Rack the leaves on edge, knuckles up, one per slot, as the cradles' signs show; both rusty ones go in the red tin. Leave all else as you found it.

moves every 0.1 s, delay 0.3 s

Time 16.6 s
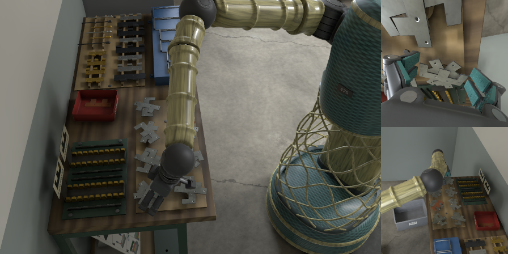C548 R473754407467593514460500408106e505662513

hold
hold
hold
R500499500
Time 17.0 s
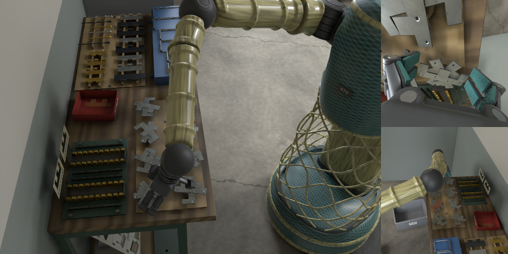C548 R473754408467593514460500408106e505662513

R500496500
R500491500
R500485500
R500480500500502501500
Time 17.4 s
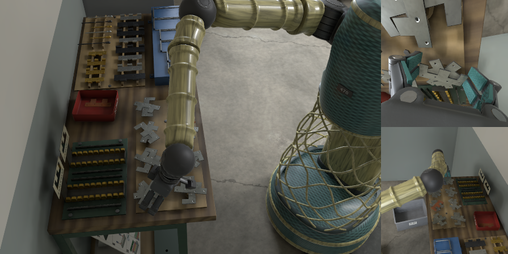C548 R473754407467593514460500408099e505662513

R498479500496507505500
R495481500492514510500
R487483502486523515500
R479483502481530519500e501489508
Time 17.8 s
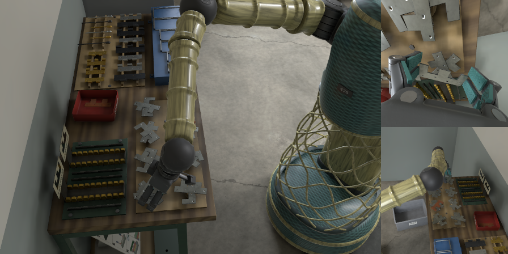C548 R473747408466593514458499409099e506660514

R474485503477533520500
R470489503474534520500
R467492504471533519500
R466494504469531519500
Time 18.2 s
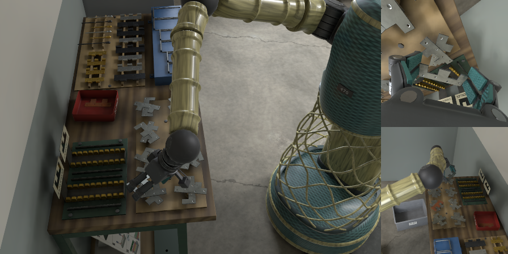C548 R466740408449586509432467434099e506654517

R464497504467530518500
R463498503466528517500
R462500503464526516500e491520508
R462501504462524516500e489526509
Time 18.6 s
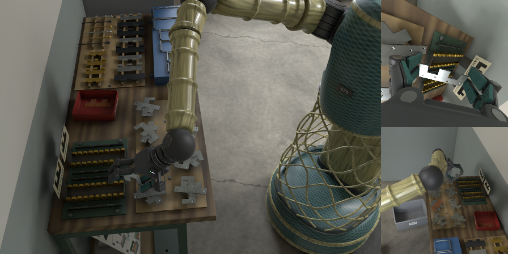C548 R452737410430572504428431494099e506653520

R460503505461522515500
R459505504460520514500
R459508504459518513500
R460509503459515513500
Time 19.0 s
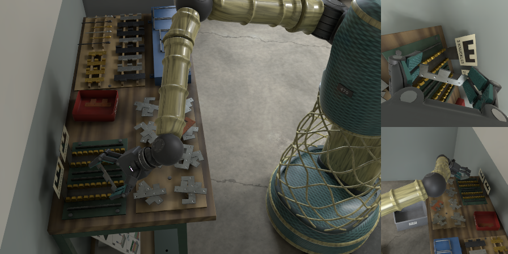C548 R435737411416555499455432557099e502661522

R465510503464511511500
R473510502470508509500
R482509501479504506500
R490507500488502503500
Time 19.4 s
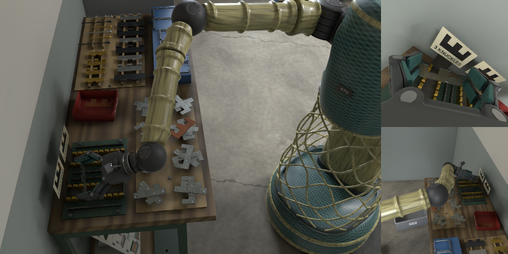C548 R418740412407537494484474595099e498675525

R496503500495501501500
hold
hold
hold
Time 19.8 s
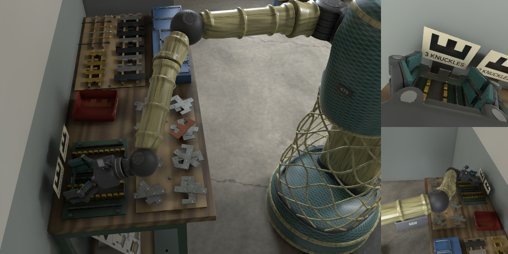C548 R411743412405529491491499600099e497685526

R496505498
R492510496
R494511496
R498508499500500501500
R500506501
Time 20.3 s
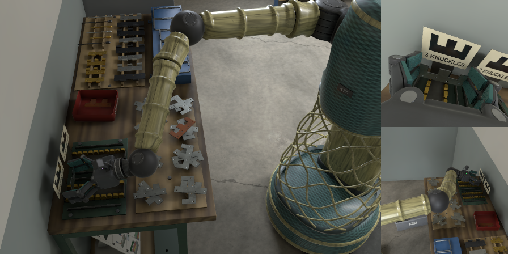C548 R410744412405529491491500600099e497686526

R500508501500500500500
R499509500500500496500
R499507499501500494500
R500502500
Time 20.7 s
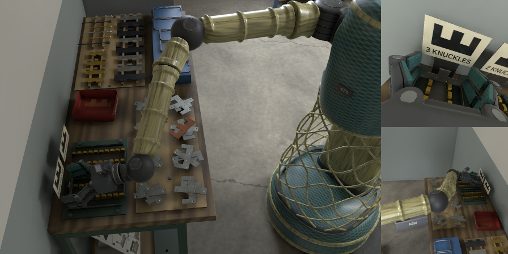C548 R408748411404528491491500600099e497689523

R500500500500500498500
hold
hold
R501500500500500500510
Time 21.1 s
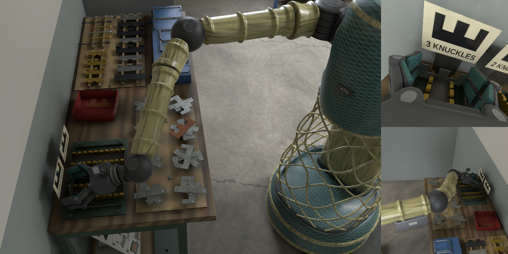C548 R408751411406533492491499600099e497689523

R501500500500500500506
hold
hold
R501499500
